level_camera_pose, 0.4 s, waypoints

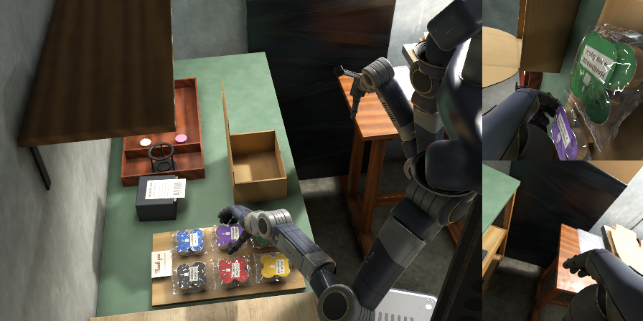R 307 1087 1395, -16 99 4, 17 -2 99, 96, tips 15 -12 123, 21 106 124, 4 106 125, -13 107 122, -28 104 102. L -81 1218 987, -60 80 -3, 4 0 -100, 86, tips 15 4 124, 21 -96 125, 4 -97 125, -12 -89 122, -28 -91 108. Base. Camera 1250, -3 69 73, 100 4 0
R577772599484599504517498599096t500500500i500500500m500500500r500500500l500500500 L480804497440580497504500400086t500500500i500500500m500500500r500500500l500500500 B500500500

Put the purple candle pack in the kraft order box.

L481793495440580497504500400070t500485502i500508501m500504500
